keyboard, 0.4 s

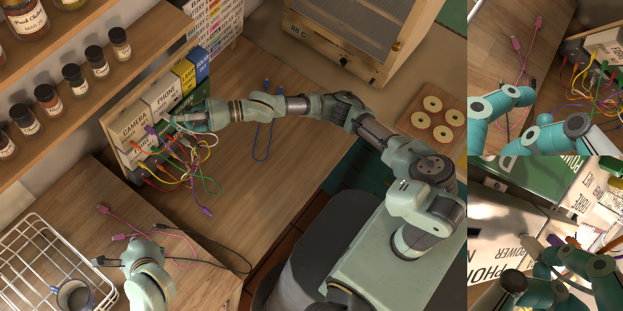R -134 1056 635, -99 5 -15, 16 3 -99, 13, tips 0 27 100, 8 1 144, -8 1 144. L -196 1035 290, -28 77 57, -34 -64 69, 28, tips 0 -29 102, 16 -9 146, -16 -10 147. Base. Camera 1333, 2 89 45, 100 -2 0

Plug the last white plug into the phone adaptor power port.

R> a2 s1 x2 L> x1
